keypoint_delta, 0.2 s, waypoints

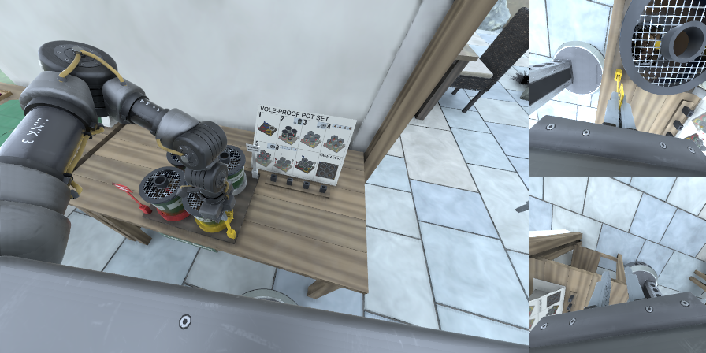R 624 412 199, 0 100 0, 29 0 -96, 26. L -127 557 266, 2 100 -1, 28 0 96, 1. Base. Camera 752, 0 80 60, 100 0 0

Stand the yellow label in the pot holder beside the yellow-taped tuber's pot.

R500500500 L500504500499500496501500505 B500500500
